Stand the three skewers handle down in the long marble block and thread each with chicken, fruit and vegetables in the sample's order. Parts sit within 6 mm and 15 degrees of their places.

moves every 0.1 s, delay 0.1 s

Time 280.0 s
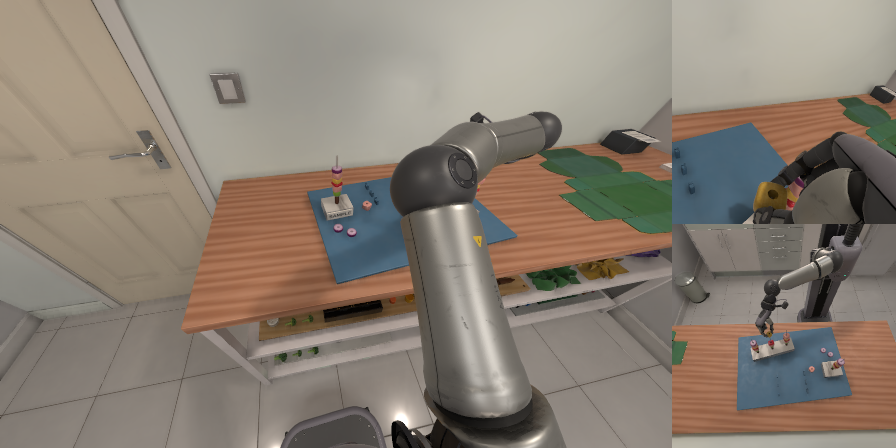C546 R586583380466587536574500568009t512524604i514552605m505538553r491536547e525540302

R500548499
R499550499
R499541499
R499529499
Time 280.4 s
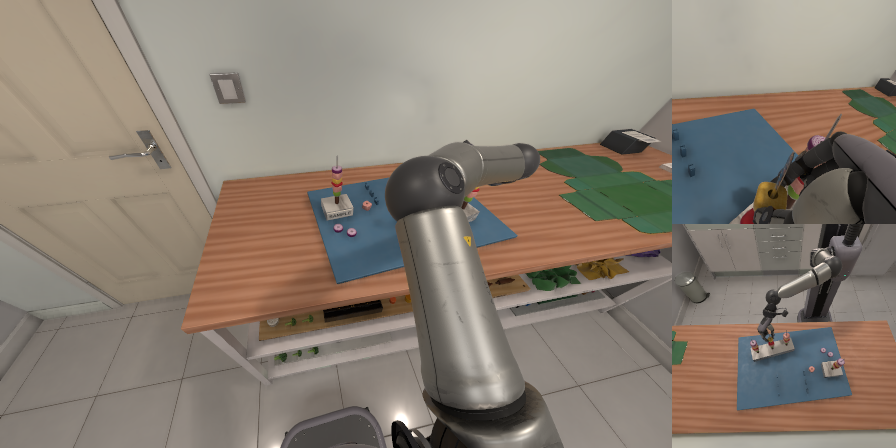C546 R586598380466587536574501568008t512524604i514551605m505538553r491536547e525544305

R499516500t505529487r500500499
Rt503523492i503479491
Rt501508498i501492498r501500500
R499502500t499499500i500501500r500500501
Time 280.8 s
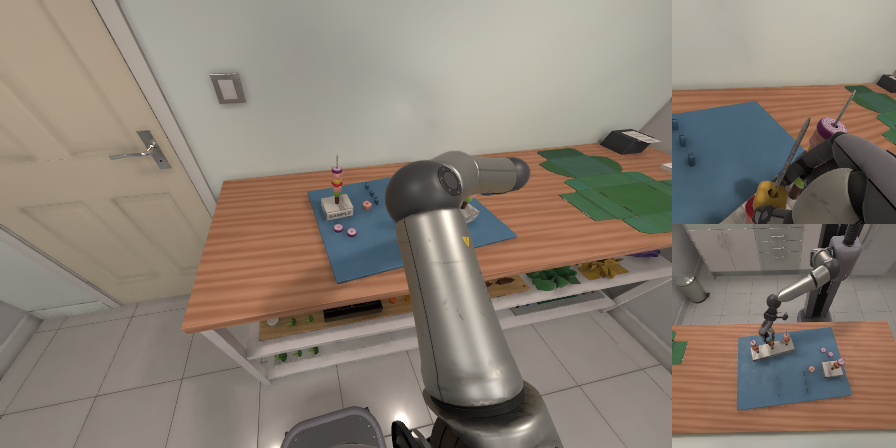C546 R586600380466587537574500568009t513524604i513552605m505538553r491536547e526546306

Rt499498500i501502500
Rt499497500i500503500
Rt499496500i500503500
R499498499t499494500i499507500m500499504r500499503
